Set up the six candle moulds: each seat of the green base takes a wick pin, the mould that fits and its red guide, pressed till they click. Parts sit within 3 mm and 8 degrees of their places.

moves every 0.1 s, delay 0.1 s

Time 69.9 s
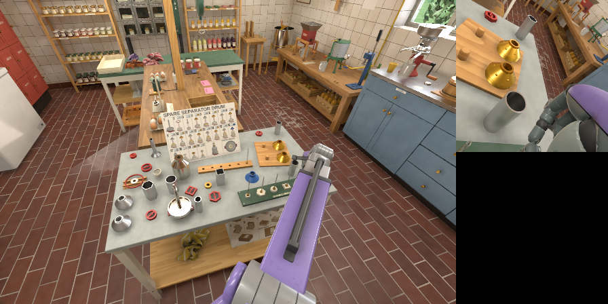C543 R592677415500600500525500597000t518539604i520554603m507532573r492529566l483531558e576627366

R499506499
hold
hold
hold
R499503500
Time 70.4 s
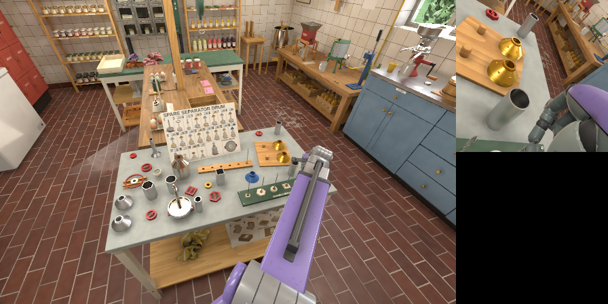C543 R592679415500600500525500597000t518539604i520554603m507532573r492529566l483531558e576628366

R499506500t501503498i500498499
Rt500501499i500499499r500500499
Rt500499500i500501500r500500501l500500501
Rr499500500l499500500
Rt500499500r500500499l501500500
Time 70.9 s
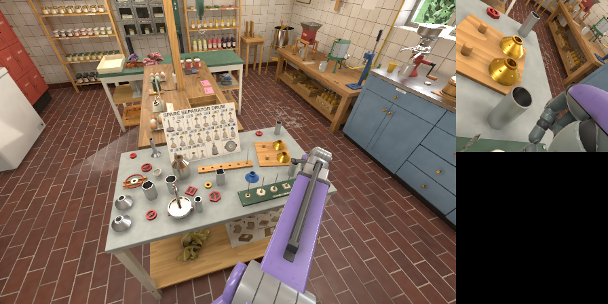C543 R592681415500600500525500597000t518538604i520555603m507532573r492529567l483531558e576629366

Rt500498500i500501500r500500499l501500500
Rt501496501i500503501l501500500
Rt500494502i499507502m500501504r500500503l500500502
Rt500496501i499506501m500502508r499500505l500499505
Rt499499499m500502509r499500506l499501508
R500497500t499501499i499501500m500503508r499500505l500501505
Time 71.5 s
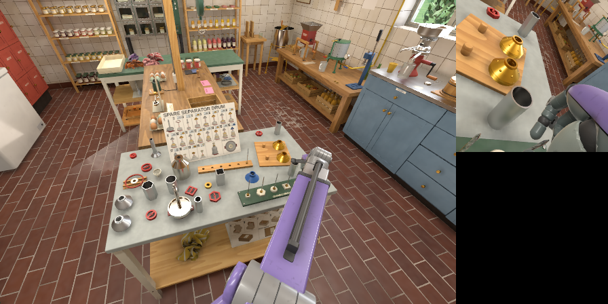C543 R592681415500600500525500597000t518533605i519562605m507534579r492529571l483530563e576629366

R499486500m500501503r500501503l500501503
R496475502m500501503r500501503l500501502
R481477511m500501503l500501502
R465487521r500501502l500501502
R454495527m500501503r500502502l500501504
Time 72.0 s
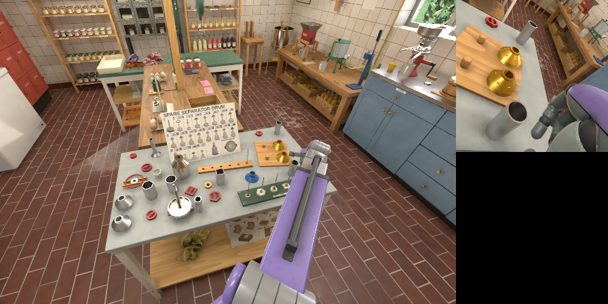C543 R585673420500600500525500597000t517534604i518562605m507536585r492530576l482532567e570623369

R453499528
R452500529l500500503
R453500529
R453500528
R454499527
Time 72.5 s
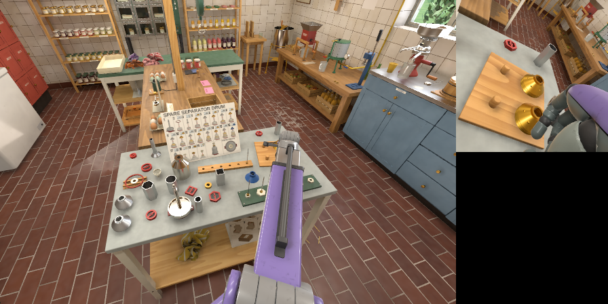C543 R560673434500600500526500597000t517534604i518562605m507536587r492532578l482532570e551623382

R454497527
R453496528
R453496528
R456497526
R464501521
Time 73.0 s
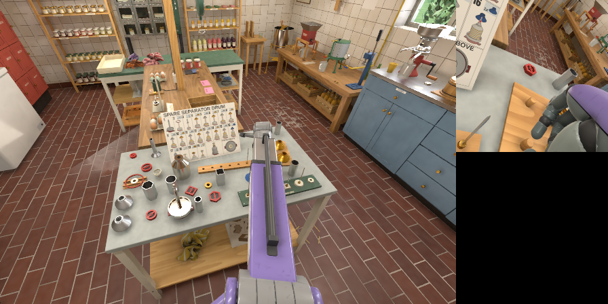C543 R537672449501600499525500597000t517534604i518562605m507536587r492532578l482532570e531621396

R474504515
R486503508
hold
hold
hold
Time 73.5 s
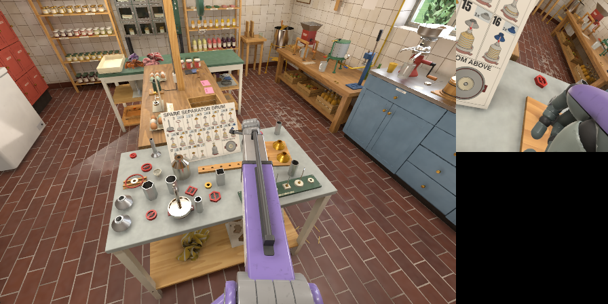C543 R530673453500600500525500597000t517534604i518562605m507536587r492532578l482532570e526623400

hold
hold
R501500499
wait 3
R501506499
R501513499
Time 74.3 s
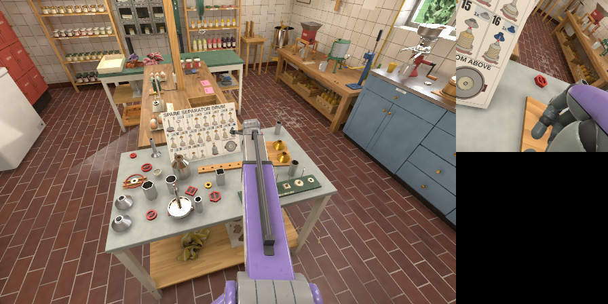C543 R530673453500600500525500597000t517534604i518562605m507536587r492532578l482532570e526623400

R501518499
R500517499
R500514499
R500509499
R500505499
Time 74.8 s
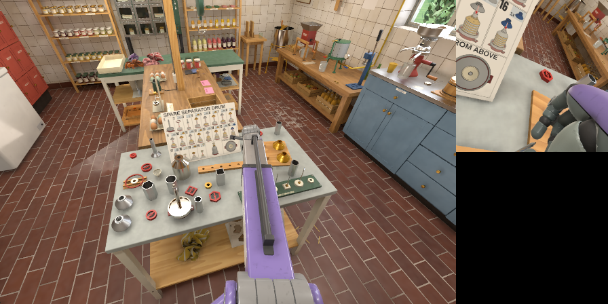C543 R530682453500600500525500597000t517534604i518562605m507536587r492532578l482532570e526630400

hold
hold
Rt500502500i500498500
Rt500505500i501495499
hold
Ri501495499
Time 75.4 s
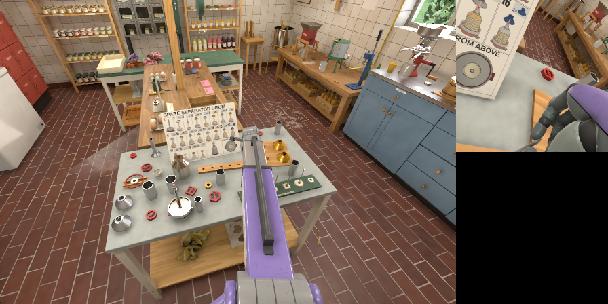C543 R530683453500600500525500597000t517537604i519558604m507536587r492532578l482532570e526631400

Rt500502500i500495499
Ri500496499
Rt500499499i500499499
Rt501500498i501498498m500499498r500499498l500500499
R500499500t501502497i501497497m500498496r500499496l501499496
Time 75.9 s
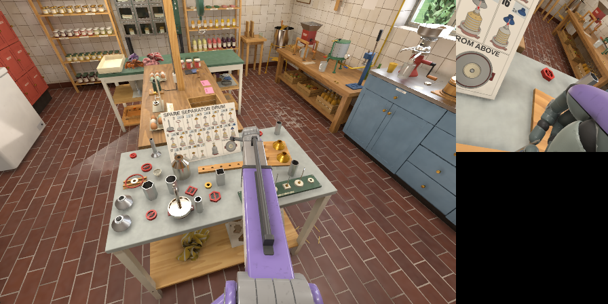C543 R530683453500600500525500597000t517538604i520555603m507536587r492532578l482532570e526631400

R500496500m500498496l502499496
R500493499t500504499i500497499m500498496r500499496l502499496
R500494499i500497499m500498496r500499496l501500496
Rm500498496r500499496l501499496
Ri501496498m500499496r500499496l501500496
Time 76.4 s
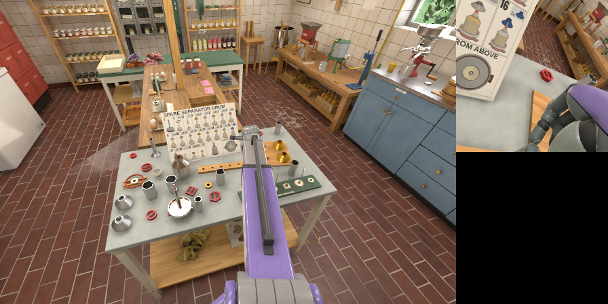C543 R530681453500600500525500597000t518539603i520554603m507533580r492530572l483531563e526629400

Rm500499496r500499496l501500497
hold
R500493499m500500496r500499496l500500498
R500484499
R500477500
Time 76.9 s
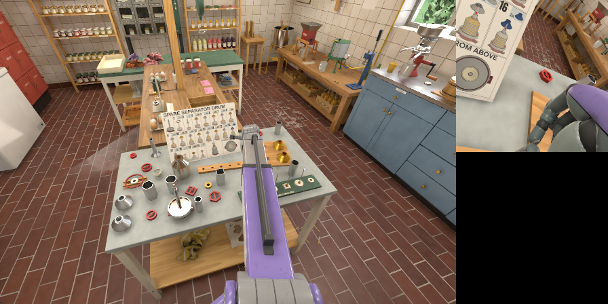C543 R530678453500600500525500597000t517539604i520553603m507532575r492529568l483531559e526627400

R501476500m500500498r500500497
R501481499
R500490499
hold
R500499500
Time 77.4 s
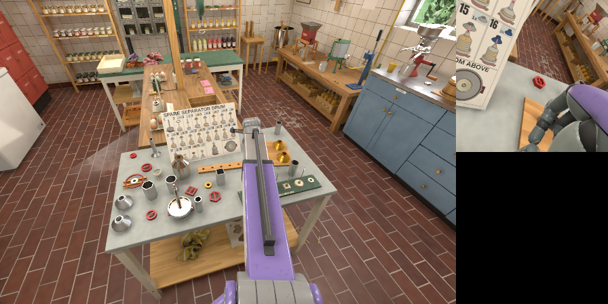C543 R530671453500600500525500597000t517539604i520553603m507532573r492529566l483531558e526621400

hold
hold
R502497498
R505494497
R512489494
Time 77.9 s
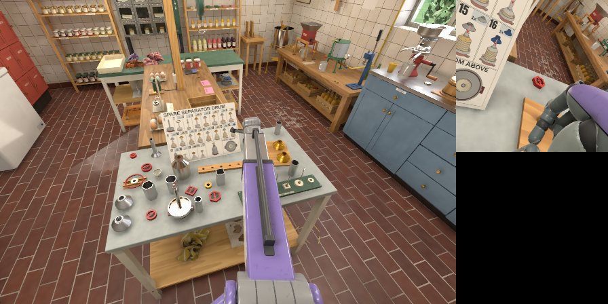C543 R531670452500600500525500597000t517539604i520553603m507532573r492529566l483531558e527620399

R519484492
R529481488
R536480484
R542480482
R546482480t501504497r499501498
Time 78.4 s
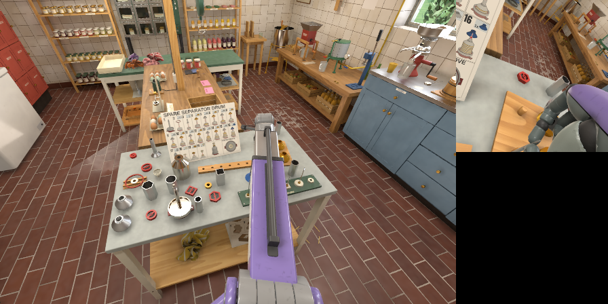C543 R546661446500600500525500597000t517539604i520553603m507532573r492529566l483531558e540613393

R548485480
R549488479
R549491479
R549493479
R549497479
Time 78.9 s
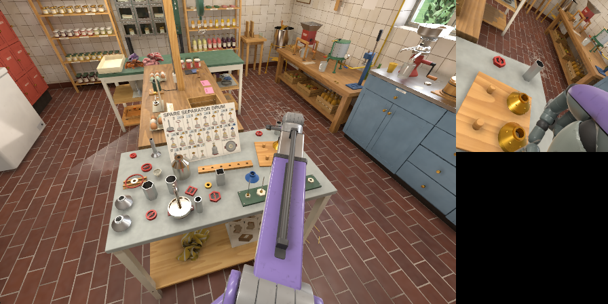C543 R571655436500600500525500597000t518539603i520553603m507532573r492529566l483531558e560608384

R549500479
R549505479
R548509479
R545515481
R542521482
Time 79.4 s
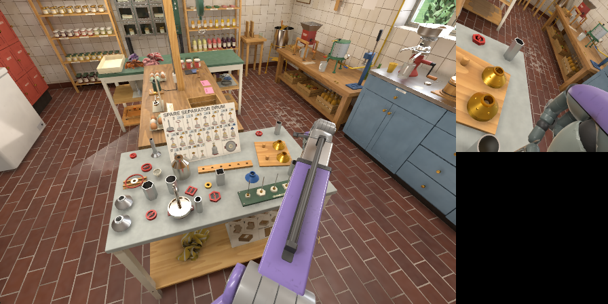C543 R596659425500600500525500597000t518539603i520553603m507532573r492529566l483531558e581611376

R537527484
R529529487
R520529491
R512525495
R506517497
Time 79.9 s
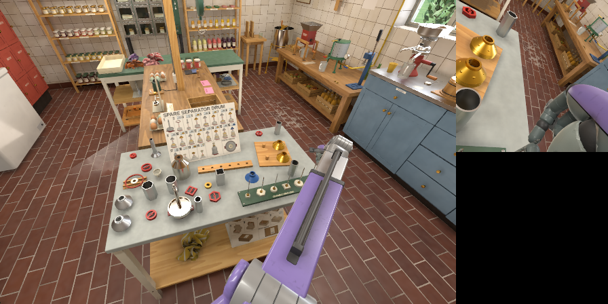C543 R610674420500600500525500597000t518539603i520553603m507532573r492529566l483531558e592623371

R501510498
R499504499
hold
hold
hold
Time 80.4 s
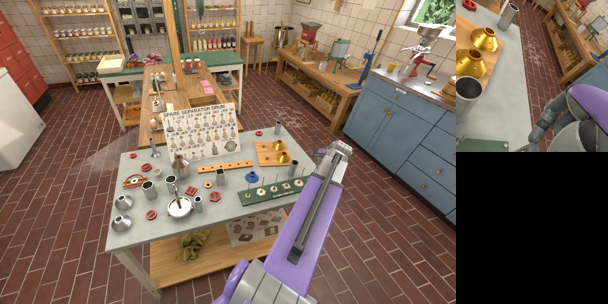C543 R611677419500600500525500597000t518539603i520553603m507532573r492529566l483531558e593626371

hold
hold
R499499500
hold
R499499500
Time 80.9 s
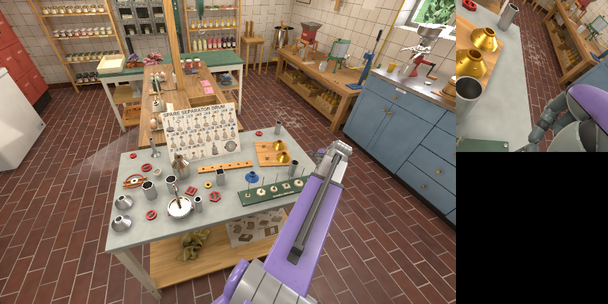C543 R610676419500600500525500597000t518539603i520553603m507532573r492529566l483531558e592626371

R499499500
hold
hold
R500500500
R501501501
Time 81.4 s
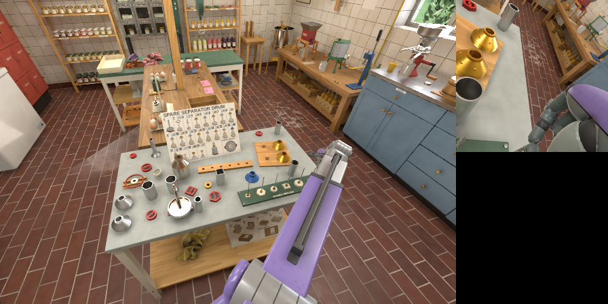C543 R610677420500600500525500597000t518539603i520553603m507532573r492529566l483531558e592626371

R501503501
R501504501
R500505501
R500506500
hold
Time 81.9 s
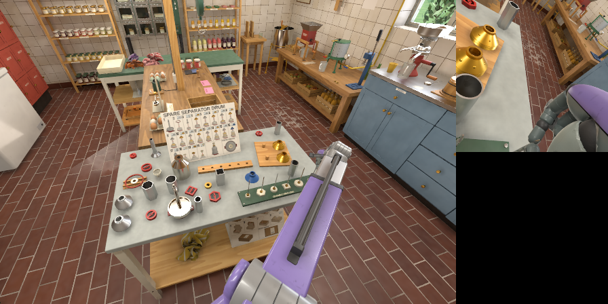C543 R611679420500600500525500597000t518539603i520553603m507532573r492529566l483531558e593628372

hold
R499499500
hold
hold
R500503499
R500505499t500502499i500498498r500500499
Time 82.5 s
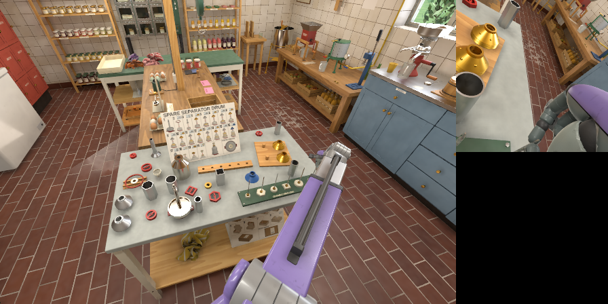C543 R611680420500600500525500597000t518539603i520553603m507532573r492529566l483531558e593629372

R499504500t500501500i500499500
R499501500t500499500i500501500r499500500l499500500
Rr499500500l499500500
Rt500499500r500500499l501500500
Rt500499500i500501500r501500500l501500500
Rt500496500i500503501
Rt500493500i499508502m500501504r500500503l500500504
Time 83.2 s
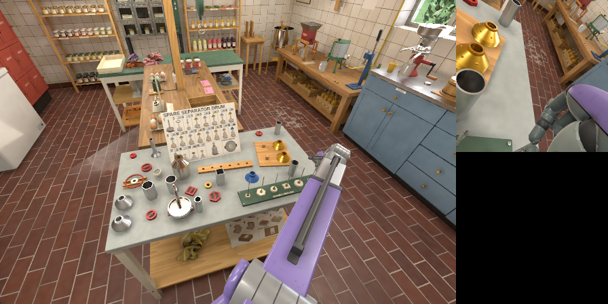C543 R611681420500600500525500597000t518537603i520555603m507532573r492529566l482530558e593630372

Rt500495500i499506501m500502508r499501507l501500505
Rt500499501m500502510l500501508
R499498500m499503508r499502505l500501505
R499492500t500502500m499502506r500501503
R500485500r500501503l500501502
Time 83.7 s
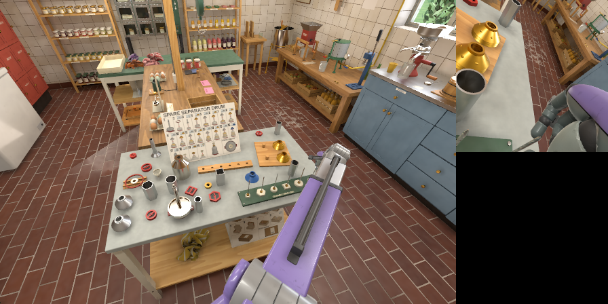C543 R611681420500600500525500597001t518533604i519562604m506535583r491531574l482531565e593629372

R500482499l500501502
R499483499m500501501r500500503l500501505
R499490500
hold
Rm500500501
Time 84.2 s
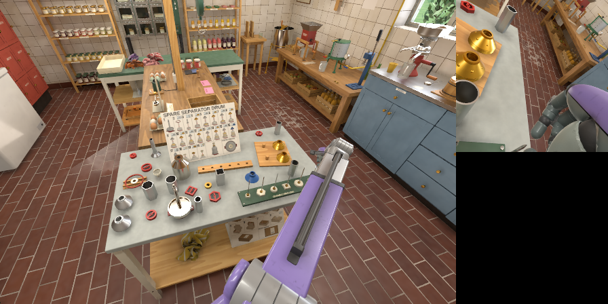C543 R611674420500600500525500597000t518534604i519562604m506536586r491531578l482532570e593624372

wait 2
Rt500499501i499501502
Rt500492508i499510510m499505508
Rt500479516i499525516m499525528
Rt499467517i502535513m499545534
Rt498465511i505531505m500556526
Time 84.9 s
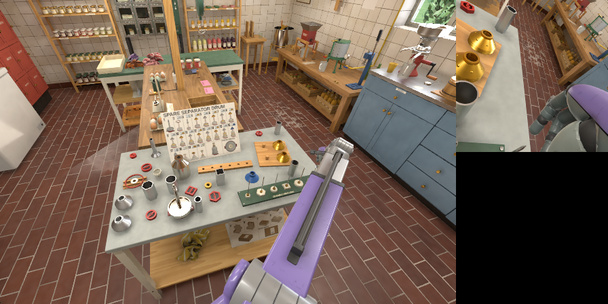C543 R611674420500600500525500597041t518515619i518585620m505557613r491531578l482532570e593624372

Rt500475503i503517499m501540512
Rt500487499i504507498m501528501
Rt499496499m501513499
hold
R494494500t498504500i501497501m501496499
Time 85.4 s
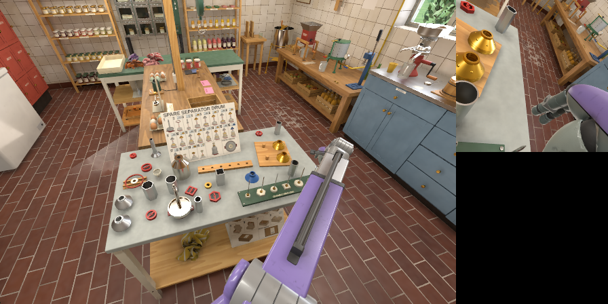C543 R611674420500600500525500597093t516491622i524603619m506604623r491531578l482532570e593624372

R484486501500498500500t499508500i500493502m500491500
R471482503500496500500t500510500i500490503m500489500
R457483505500494500500t500511500i500491502m500489500
R448487506500493500500i500492502m500495500
R444491505500492500500i500497501m500495500
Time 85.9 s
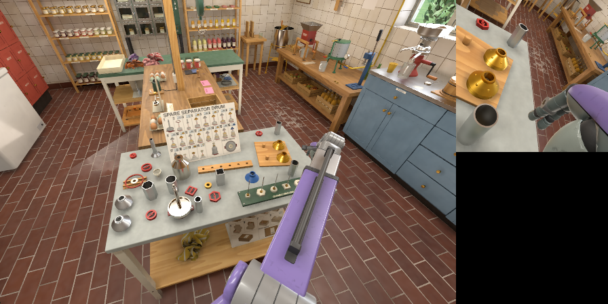C543 R595667422500600500518500598073t515504622i524592622m506590623r491531578l482532570e580618372

R444493505500492501500t500503500i500496501
R445494504500492501500
R444495503500492501500t500499500i500499500
R444497502500492501500t500504500i500498500m500497500r500500497l501500499
R444498502500492501500t500501500i500499500m500499500r500500499l500500501
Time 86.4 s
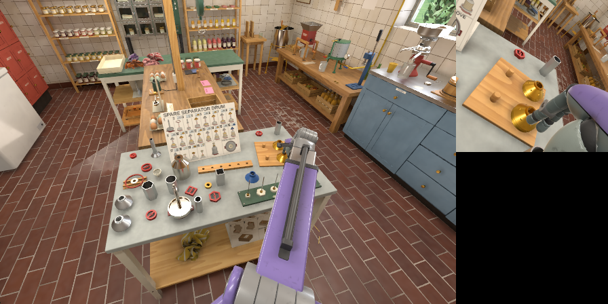C543 R566664424500600500504500600067t515506622i524588623m506588623r491531578l482532570e560616373

R444498501500492500500t500503500i500501500m500498500
R444498500500493500500t500499500i500501500m500501500r500500501
R444498499500493501500
R444498499500492501500t500499500i500499500
R444499498500492501500
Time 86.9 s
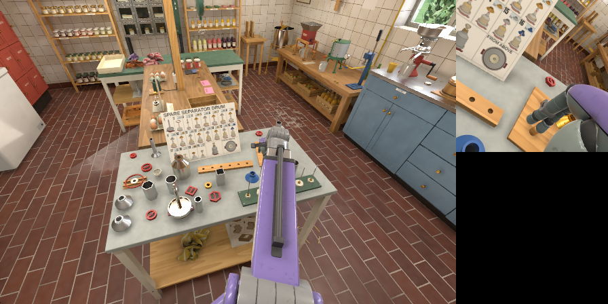C543 R537664424501600500491500600065t515507622i524588623m506587623r491531578l482532571e539615372

R445499497500492501500
R444499497500492501500
R444500496500492501500
R445500495500492501500
R445500494500492501500
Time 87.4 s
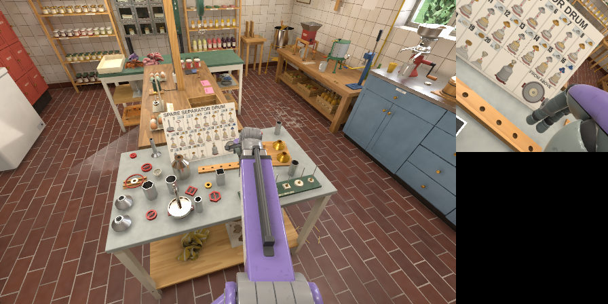C543 R508664422501600500477501597065t515507622i524587623m506587623r491531578l482532571e519615371

R445501494500492501500
R445502493500492501500
R446502493500493501500
R446502492500492501500
R446502491500492501500
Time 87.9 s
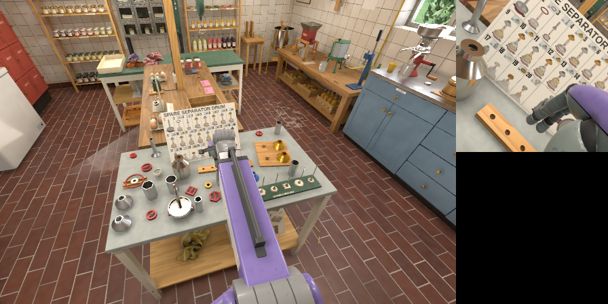C543 R480665419501600500464501593065t515507622i524587623m506587623r491531578l482532571e499616370

R446503490500492501500
R447505489500492501500
R446506489500492501500
R447507488500492501500
R448510488500492501500
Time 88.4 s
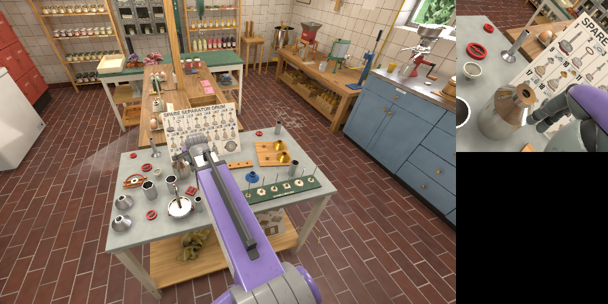C543 R452668413501600500451501587065t515507622i524587623m506587623r491531578l482532571e479618368

R450514487500493501500
R457518489500494501500
R471521492500495501500
R484519496
hold
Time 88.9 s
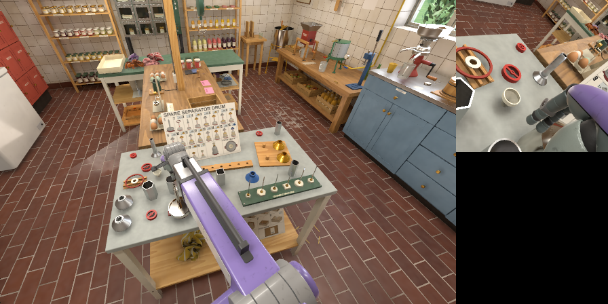C543 R433677408501600500443500582065t515507622i524587623m506587623r491531578l482532571e465626366

R500502499
hold
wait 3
R502499501
R503499501
hold
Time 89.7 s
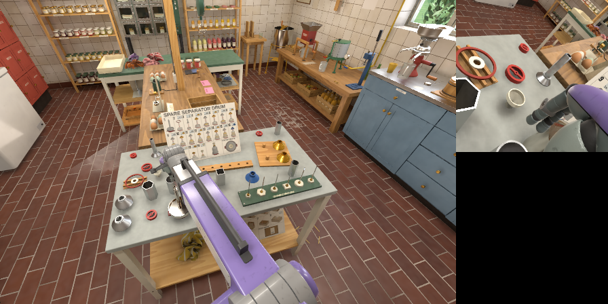C543 R432678408500600500443500582065t515507622i524587623m506587623r491531578l482532571e465626366

hold
hold
R502512499
R502525498
R502529498
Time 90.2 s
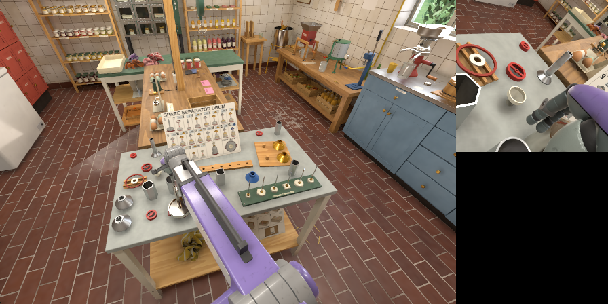C543 R433683408500600500443500582065t515507622i524587623m506587623r491531578l482532571e465630366

R501524499
R501514500
R501504500
hold
Rt500502500i500498500m500498500
Rt500505500i500495500m500495500
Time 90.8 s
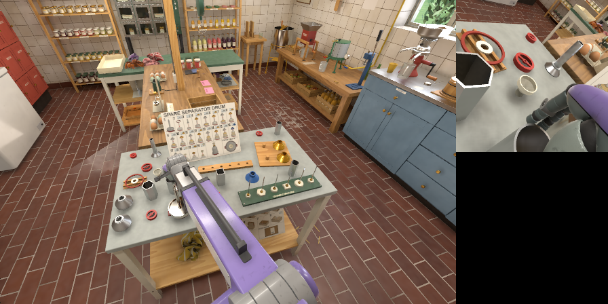C543 R433689408500600500443500582065t515508622i524587623m506587623r491531578l482532571e466636366

hold
Ri500495500m500495500
Rt500502500i500495500m500495500
Ri500495500m500495500
Rt499502500i500496500m500495500
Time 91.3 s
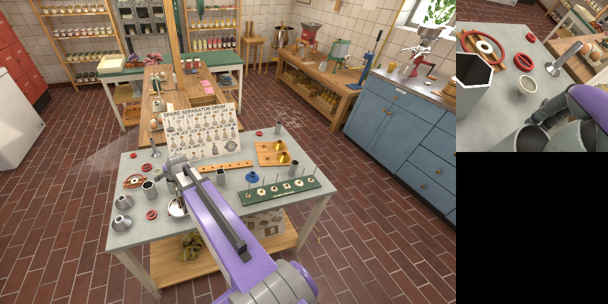C543 R433689408500600500443500582051t516513622i524579623m506579623r491531578l482532571e466636366

Rt499503500i500495500m500495500
Rt500504500i500495500m500495500
Rt500499500i500495500m500499500
Rt500505499i500498500m500497499r500500499
Rt501515497i499494499m500493498r500499496l501500497
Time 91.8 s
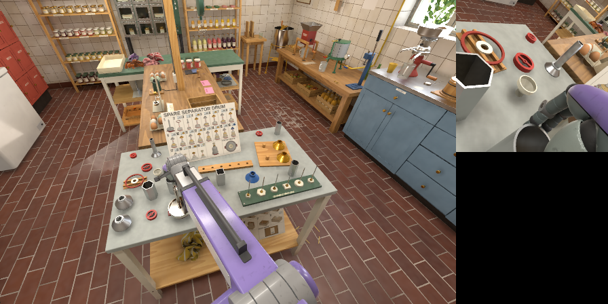C543 R433689408500600500443500582047t515513622i524574623m506575623r491531578l482532571e465636366

Rt502525495i499490499m500489497l502499496
Rt502525494i499488498m500488496r500499496
R501498500t502526494i499486498m500486496r500499496l502500496
R501493500r500499496l502500496
R501487500r500499496
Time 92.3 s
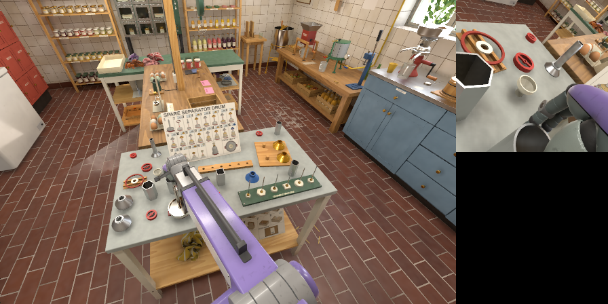C543 R433688408500600500443500582044t515516622i524574623m506574623r492530573l483531564e466635366

R501480500t502526493r500499496l501499496
R500475500
R501474499r500499496l500499497
R501475499r500499496l500500498
R501483500
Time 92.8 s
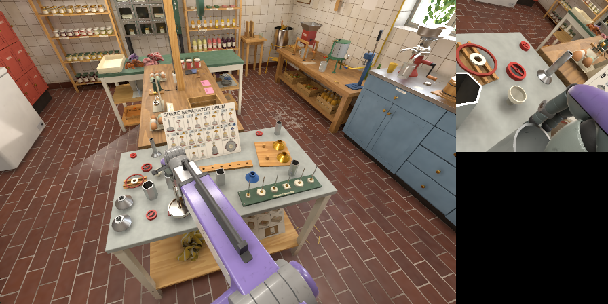C543 R433677408500600500443500582043t515516622i525574623m506574623r492528569l484530559e466626366

Rr500500496l500501498
hold
hold
Rr500500497
R506493501500501500500
R514484505500502500500
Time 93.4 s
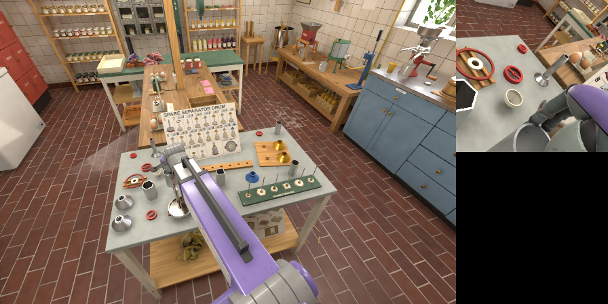C543 R433675408500600500443500582043t515516622i525574623m506574623r492528565l483531557e466624366

R526478511500505500500
R539478515500508500500
R549481518500510500500
R553485518500510500500
R554487517500510500500
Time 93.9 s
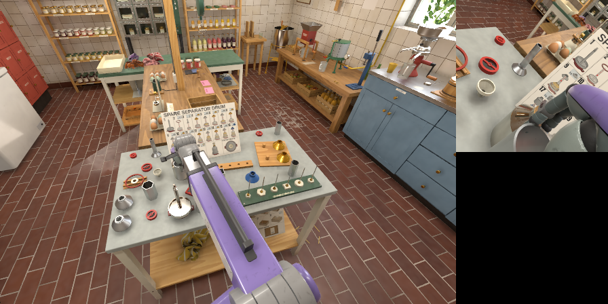C543 R451666415500600499453500588043t515516622i525574623m506574623r492528564l483531557e480616370

R554488516500510499500
R555489514500510499500
R554490513500510499500
R555490512501510499500
R556491510500510499500
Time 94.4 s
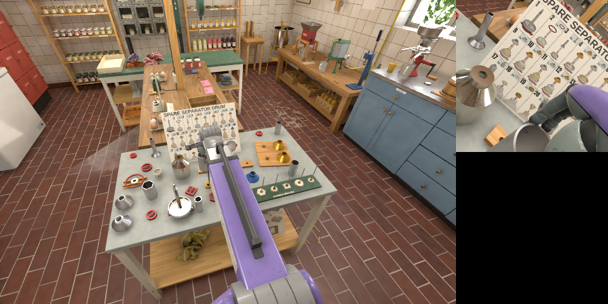C543 R478660423499600499469500595043t515516622i525574623m506574623r492528564l483531557e499612373

R556491508500510499500
R555491507500511500500
R556491506500511500500
R556492505500510499500
R556492503500510499500
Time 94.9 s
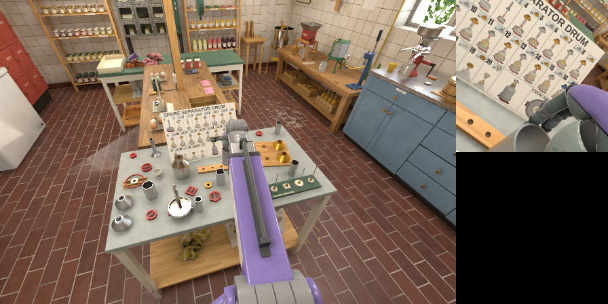C543 R507656427499600499487500599043t515516622i525574623m506574623r492528564l483531557e518609375

R557492501500510499500
R557492500500510499500
R557493499500511499500
R556493497500511499500
R556493495500510499500
